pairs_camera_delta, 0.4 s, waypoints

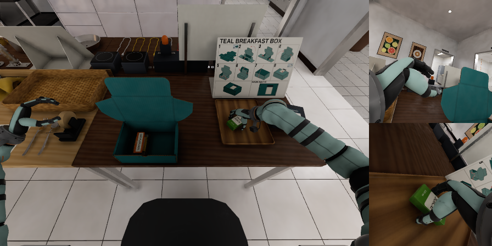R 256 0 671, -1 57 82, -55 -68 48, 64, tips 12 1 105, 18 77 106, 4 78 105. L -413 -39 431, 91 -18 36, 20 98 -1, 37, tips 13 -14 104, 18 -64 105, 4 -64 105. Base. Head 0 47. Camera 1350, 0 -57 -82

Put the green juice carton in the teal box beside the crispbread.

R: position x=+0 y=+0 z=+0 grip=-9 thumb thumb_x=+1 thumb_y=+5 thumb_z=+0 index index_x=+0 index_y=-4 index_z=+0 middle middle_x=+0 middle_y=-7 middle_z=+0 | L: position x=+0 y=+0 z=+0 grip=+1 thumb thumb_x=+0 thumb_y=+0 thumb_z=+0 index index_x=+0 index_y=+0 index_z=+0 middle middle_x=+0 middle_y=+0 middle_z=+0 | base forward=+0 left=+0 turn_left=+0.0
